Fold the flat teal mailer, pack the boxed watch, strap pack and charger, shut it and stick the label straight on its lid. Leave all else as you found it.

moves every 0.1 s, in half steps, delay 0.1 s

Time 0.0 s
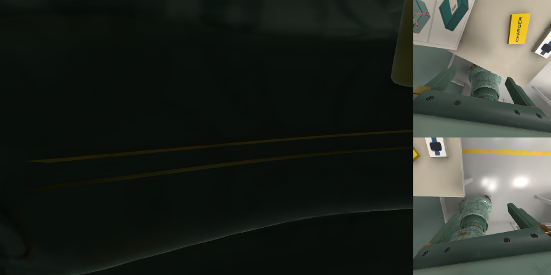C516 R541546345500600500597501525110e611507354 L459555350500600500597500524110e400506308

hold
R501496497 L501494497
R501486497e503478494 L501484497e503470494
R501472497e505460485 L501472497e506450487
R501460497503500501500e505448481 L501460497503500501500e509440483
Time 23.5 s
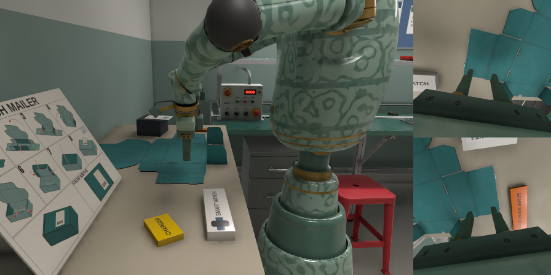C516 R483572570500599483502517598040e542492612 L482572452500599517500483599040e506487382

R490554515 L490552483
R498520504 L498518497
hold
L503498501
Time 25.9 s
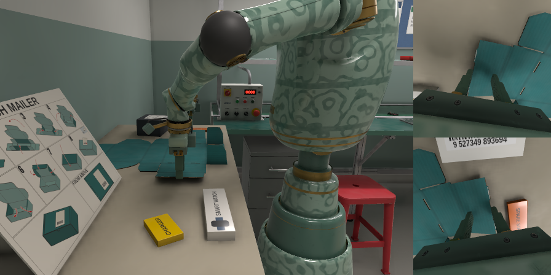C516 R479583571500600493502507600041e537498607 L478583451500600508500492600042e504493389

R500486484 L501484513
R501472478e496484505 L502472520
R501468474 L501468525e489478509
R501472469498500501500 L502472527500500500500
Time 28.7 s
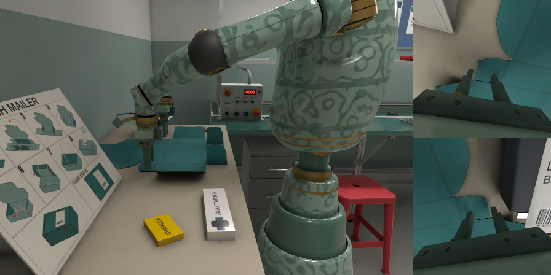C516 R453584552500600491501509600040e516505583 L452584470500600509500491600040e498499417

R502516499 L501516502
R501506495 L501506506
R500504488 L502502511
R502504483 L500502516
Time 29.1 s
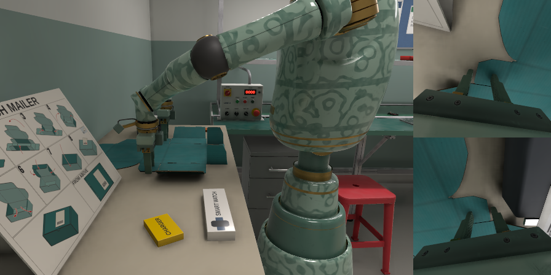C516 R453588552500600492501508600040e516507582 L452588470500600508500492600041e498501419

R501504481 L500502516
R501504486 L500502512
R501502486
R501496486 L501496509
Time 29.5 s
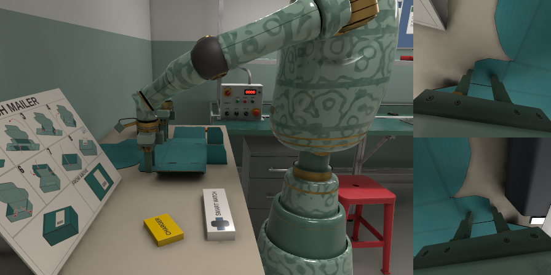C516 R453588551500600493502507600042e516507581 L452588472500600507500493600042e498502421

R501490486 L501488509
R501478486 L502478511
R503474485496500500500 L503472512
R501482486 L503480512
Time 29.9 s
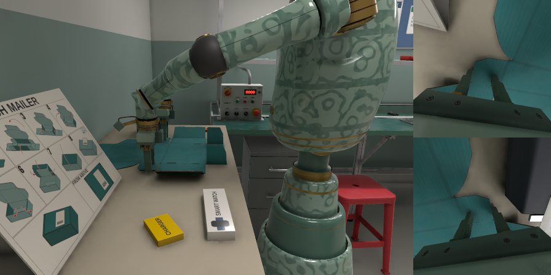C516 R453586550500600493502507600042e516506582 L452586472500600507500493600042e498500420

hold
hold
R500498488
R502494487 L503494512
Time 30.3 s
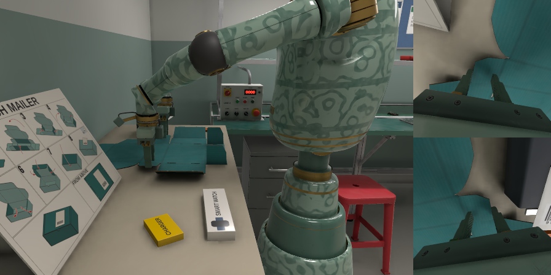C516 R453584550500600493502507600042e516505583 L452584472500600507500493600042e498499420

R501480481 L503480517
R500466472 L503464526e492476502
R500460463 L502460536e492474509
R500466463e491482501 L502466536506500499500e494482510
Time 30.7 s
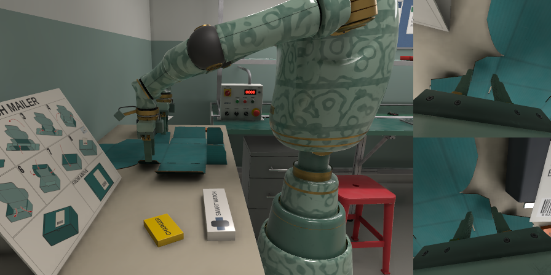C516 R453578548500600493502507600042e515503583 L452578474500600507500493600042e497496420

R500476484487500501500e503486512 L501476513512500500500
R501488513479500500500 L501488486519500501500
R503510533479498500500 L502510464521500500500
R503532537482498501500 L503532461518500499500
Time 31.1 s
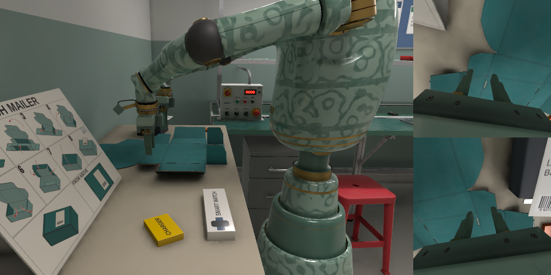C516 R453574548500599485502515599040e516500586 L452574474500599515500485599040e496493416

R502552527484500500500 L501550474516500500500
R502554511484500500500 L499554491517500502500
R500532493484500500500 L501534506519500501500
R500502479482500501500 L501502518516500500500
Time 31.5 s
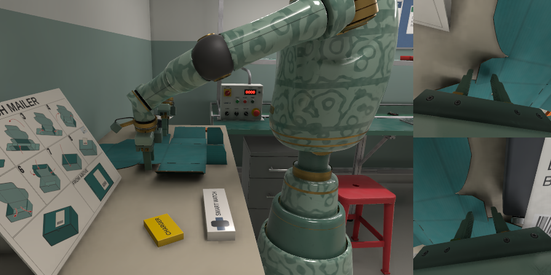C516 R453585552500596472501528596040e519506586 L452585470500596528500472596040e500501409

R501474474 L501474525510500501500
R502460471 L501458530
R500456463 L501456538
R500462456 L501462546502500499500
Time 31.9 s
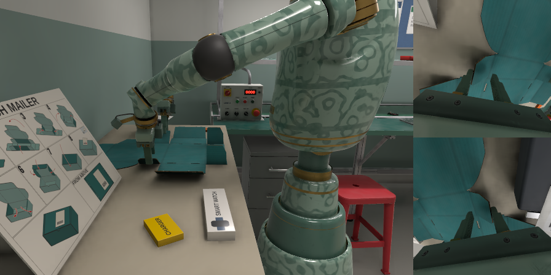C516 R453579546499594466501534594040e519506587 L452579476499594534500466594040e500501408

R499472450496500500500 L502472552504500500500
R499478445491500501500 L500478556509500499500
R500488440486500499500 L501488557513500499500
R500498440484500500500 L502498559516500500500
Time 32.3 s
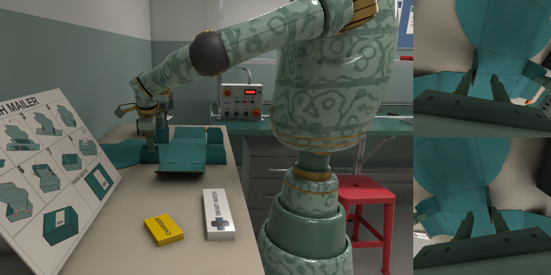C516 R453573535499593462501538593040e518505586 L452573487500592538500462592040e498499414

R500514444481500499500 L501514555519500501500
R500528452479500500500 L500528548521500500500
R501542462478500501500 L500540537522500501500
R500544472478500501500 L502544527520500502500
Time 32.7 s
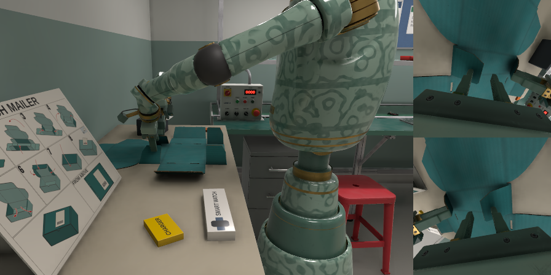C516 R453577524500586449501551586040e517509580 L452577498501586551500449586040e500505421

R501528486 L501530513513500502500
R501502497 L501504502503500501500
R502468515512500500500 L502468487489502502500e481466479
R506432534523500500493 L506436474479508503509
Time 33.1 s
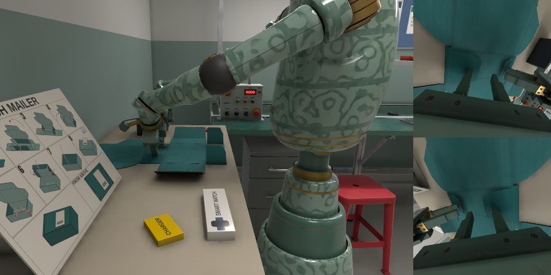C516 R453581521499583444501556583039e518514577 L453581501500583556501444583040e503511424

R517418550528502500500 L517430469476526507500
R535428556526502501500e513440566 L529444474478544510500
R559452547524500502500 L534460483482554513500
R583476533524500502491 L536474491483558514500
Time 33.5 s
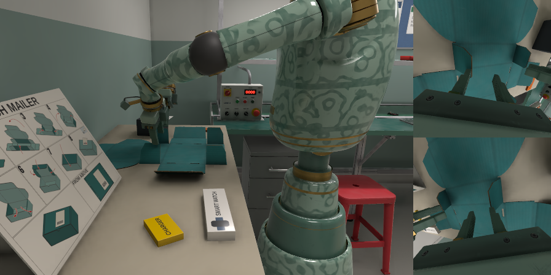C516 R458566532497592461501539592033e519503589 L457568495505591541524459588049e498499418

R597492520523500500500 L538490499485558513500
R601498511522500501492 L538500506485558513504
R602502508520500502500 L539512512485558513500
R602502508522502501493 L540520516485558513508
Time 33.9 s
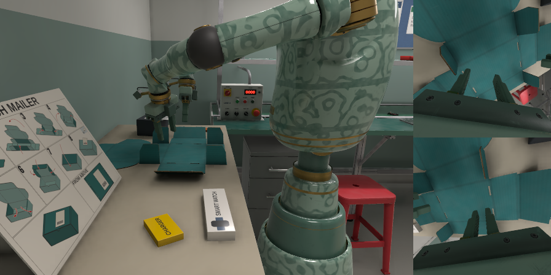C516 R478564535495597477501523597016e527497600 L465567495510596527564473572053e497496420

R600502509522502501500 L541526520485558513500e503500537
R599502508522500501492 L541526518486556515507
R602502508522500501500 L539526519486556515500
R595500508519500501500 L540528521485558513507
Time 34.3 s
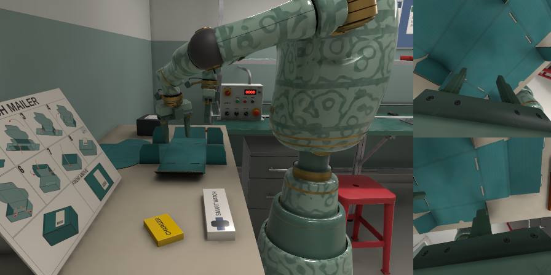C516 R499565537493600493501507600000e533496605 L473572499508599512591488540067e497497428

R559500505512500500500 L538526522485556513500
R523500503 L534524519486552512500
L520516511493532508500
L506504503498510504500
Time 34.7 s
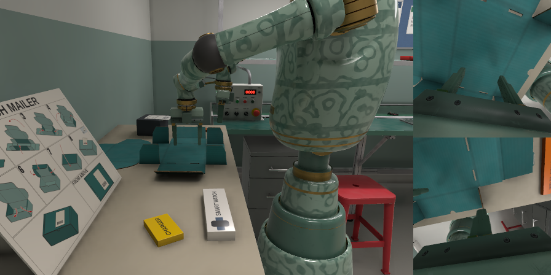C516 R510565538493600500501500600000e535497606 L481578504501600500600499501074e499499437

hold
hold
R536506498500502504500 L501514497500502500500
R567516496501502506500 L500530496
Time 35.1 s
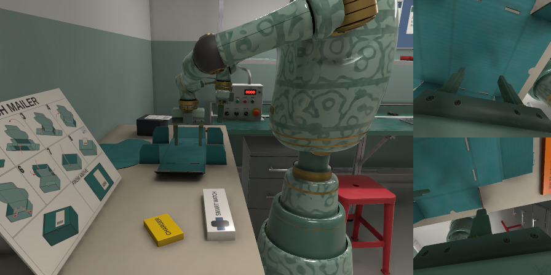C516 R510565538492600500502500600000e535496606 L481578504500600500600500500074e499500438

R554534497 L501534495500502500500
R522554499499500503500 L500530496500504500500
R506564499 L498524497
R502560499 L499516498
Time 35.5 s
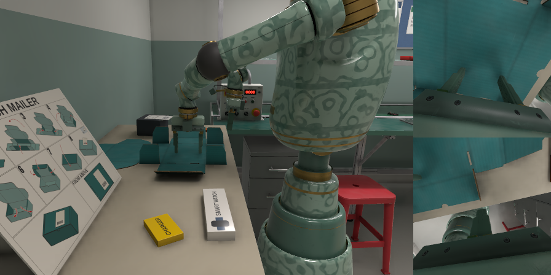C516 R519573538490599500502500600000e539502607 L481585503500600500600500497074e501504438

R502536499 L500512500
L500510500
L502512499
R497498502 L502520499
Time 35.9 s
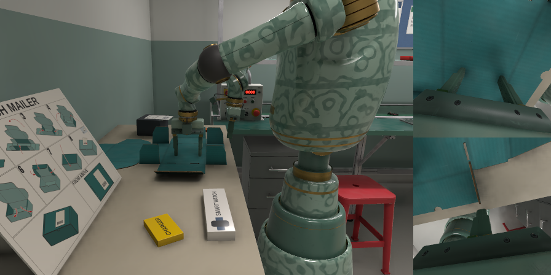C516 R520581538489599500502500600000e540506605 L481588503500600500600500497074e502505439

R482494501
R466486501
R461474500
R466464497
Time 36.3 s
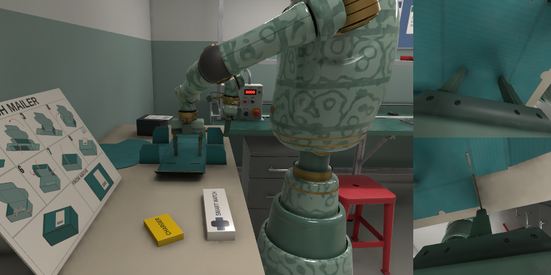C516 R516579538490599500502500600000e539505605 L481588503500600500600500497074e502506439

R461462497500500500500
R453468499501500497500 L502520499
R449476499501500497500
R445482501501500497500
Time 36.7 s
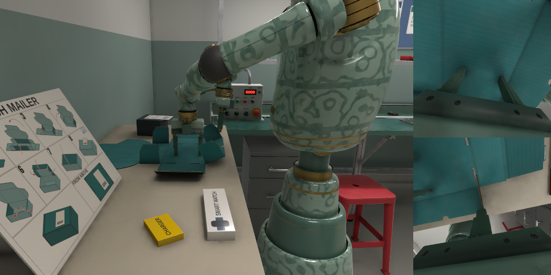C516 R509571537492600500502500600000e535501605 L481588503500600500600500497074e502506439

R445490501500500496500
R445496504499500494500
R446502503500500493500
R448508502500500493500
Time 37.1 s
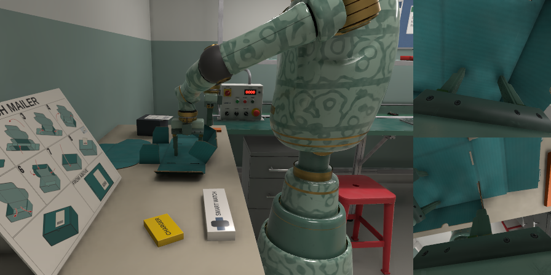C516 R498568537497600500502500600000e530498602 L481588503500600500600500497074e502506439

R449516504500500496500e477498481
R454520504
R470518504
R485508502500500500510
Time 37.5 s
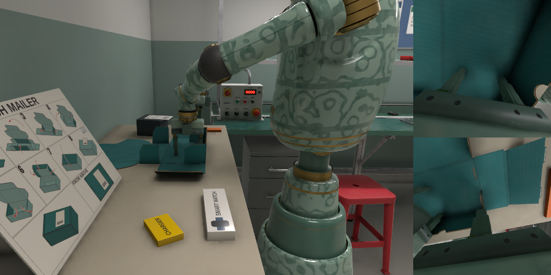C516 R488571537500600500502500600000e525498598 L481588503500600500600500497074e502506439

R479476503500500504507
R455448503501500509511
R427458505501500509500
R406486508501500509500
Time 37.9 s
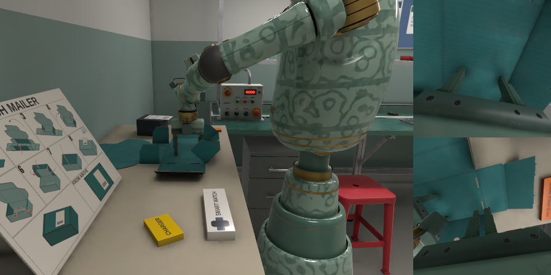C516 R481564537496600500502500600011e523495597 L481588503500600500600500497074e502506439

R392504509501500509500
R391512507502500511507
R393516506500500512500
R401520504499500510500
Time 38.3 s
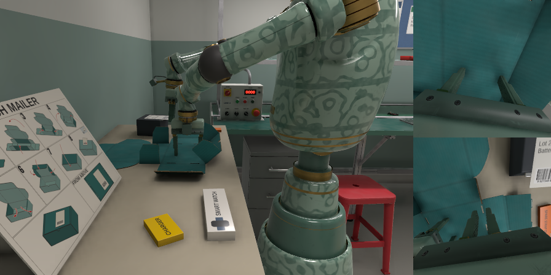C516 R459565539490599501502500600018e516496590 L481588503500600500600500497074e502506439

R437514504501500506500
R476506502
hold
hold
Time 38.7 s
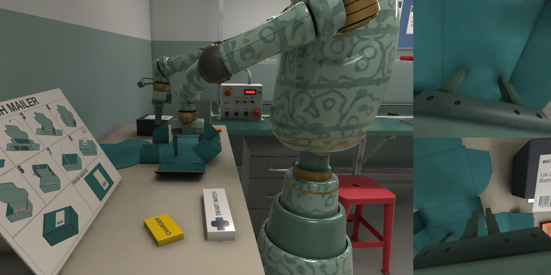C516 R448567539487599501502500600018e512498582 L481588503500600500600500497074e502506439

hold
hold
R498502501
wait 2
R498520501
R497536499
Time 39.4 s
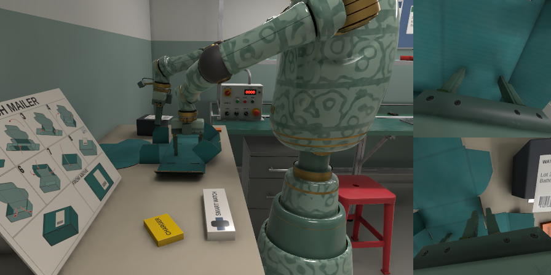C516 R448567539486599501502500600018e512498582 L481588503500600500600500497074e502506439

R497542499500498500500
R497538499
R500524500
hold
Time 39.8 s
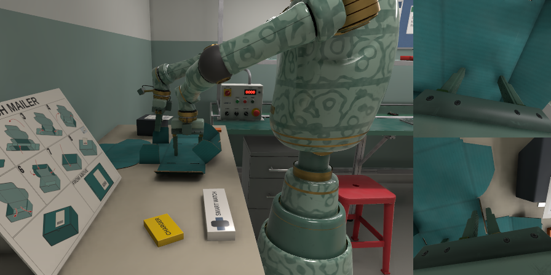C516 R448575539486599501502500600018e512502580 L481588503500600500600500497074e502506439

hold
R498500501500500500497
hold
hold
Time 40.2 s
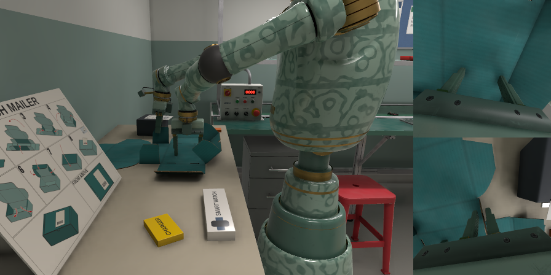C516 R448576539486599501502500600017e512502579 L481588503500600500600500497074e502506439

R498500501500500500497
hold
R498502501500500500497
hold
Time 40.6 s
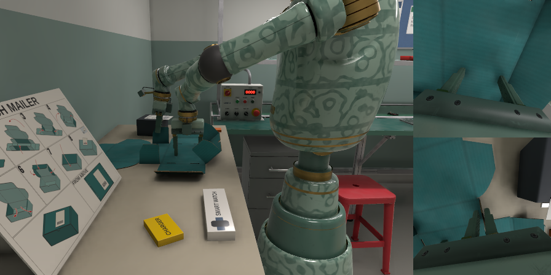C516 R448576539486599501502499600008e512502580 L481588503500600500600500497074e502506439

R500502500500500500497
hold
hold
R500500504
R511492503500500500500
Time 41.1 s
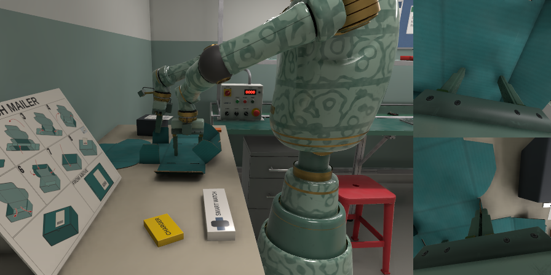C516 R448576539486599500502500600003e513503580 L481588503500600500600500497074e502506439

R524484502501500502500
R533482502502500503500
R536486502
R536490502501500502500
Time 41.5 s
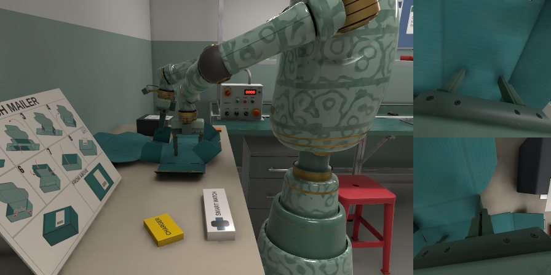C516 R452573538483599500502500600003e515502584 L481588503500600500600500497074e502506439

R538494501501500502500
R539498500501498502500
R541502499501498502500
R541508499
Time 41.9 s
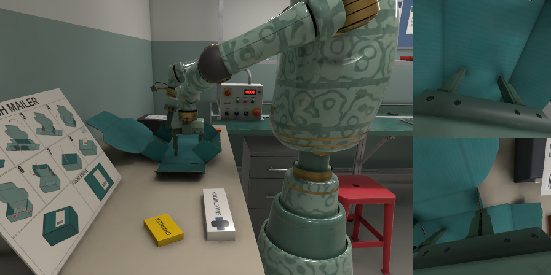C516 R459572538480598500502500600003e519501590 L481588503500600500600500497074e502506439

R540512498500500500500
R540518498500500500500
R537522497500498500500
R535526496500498500500
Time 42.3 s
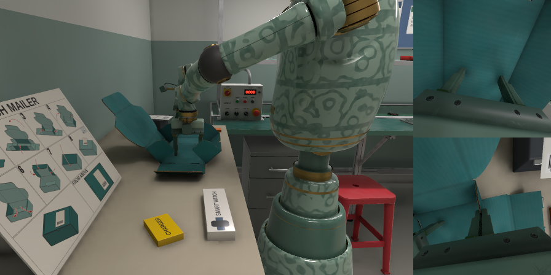C516 R467573538477597500503500600003e523502594 L481588503500600500600500497074e502506439

R535530496500498500500
R532532495500498500500
R526532497500498500500
R515532498500498500500
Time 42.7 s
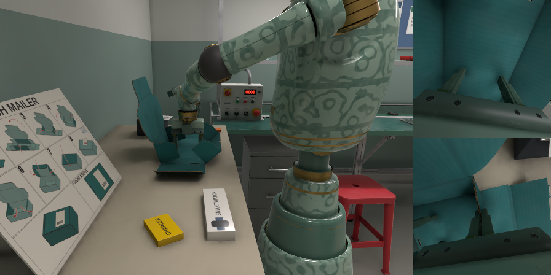C516 R473578538474597501503500600003e526505595 L481588503500600500600500497074e502506439

R505530497
R497526499
R493526500
R491526501
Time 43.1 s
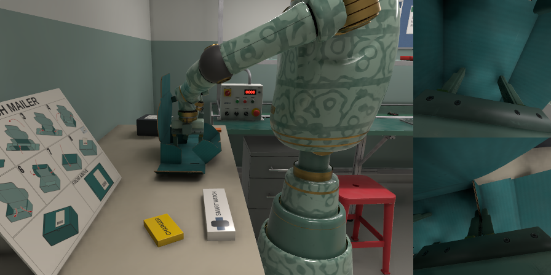C516 R475583537473596501502500600004e527507595 L481588503500600500600500497074e502506440

R495524499
R497522499e497502495
R497524499499498498507
R498528501
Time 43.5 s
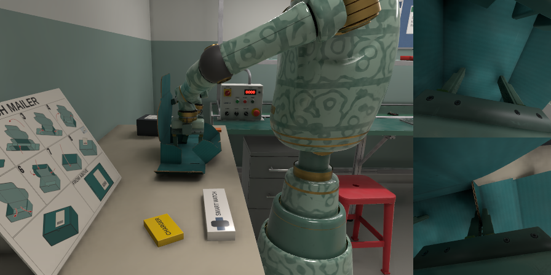C516 R474585537473596501503500600004e527508594 L481588503500600500600500497074e502506440

R498528501
R500524500
hold
hold
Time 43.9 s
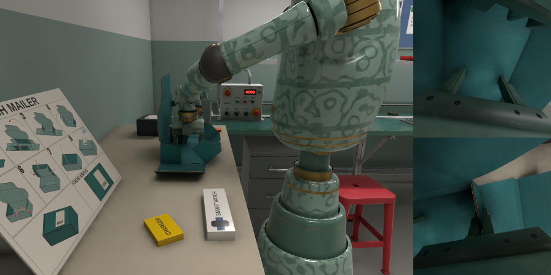C516 R474587537474596501502500600004e526508593 L481588503500600500600500497074e502506440

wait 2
L502476499
L509436495499498503513e473454474
L530420485502500511500
L555434468500502516513
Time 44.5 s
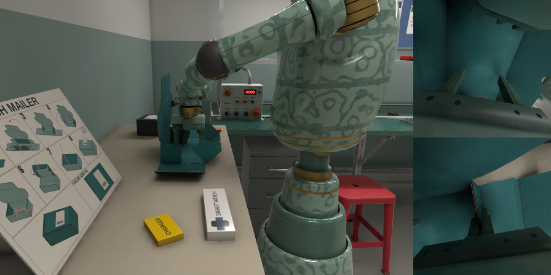C516 R474587537474597500502500600004e526508593 L482581503499600500600501497081e500501437

L563448452500502516500
L556462438499502514500
R500524500 L534484418499500510500
L505500409499500503485
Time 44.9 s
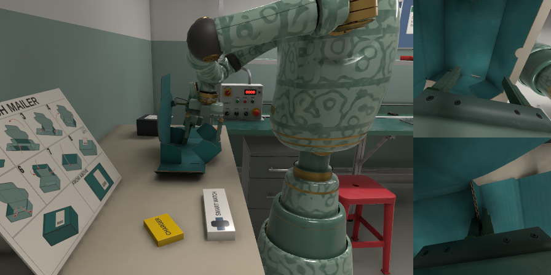C516 R474587537474597500502500600004e526508593 L494569493486599501599514496094e495491424

L481502439499500494500
L464498482498500489483
L459496505499500487500
L456498507499500487492
